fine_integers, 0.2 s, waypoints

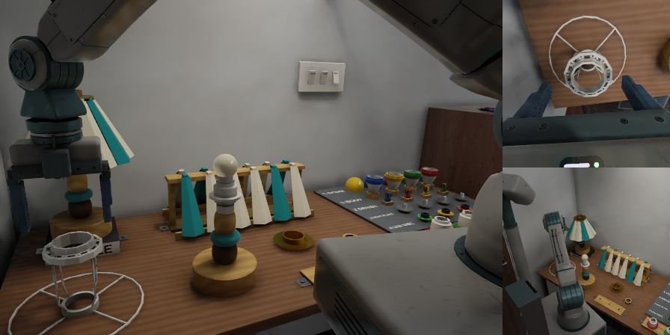R 330 555 938, 1 0 -100, 17 -99 1, 100. Base. Camera -206 389 1157, 94 -21 -26, -21 -98 2
32978,55505,93764,31256,2702,226,10044,0,0,0

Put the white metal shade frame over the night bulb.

32964,55481,93181,31283,2733,228,10044,1,1,2
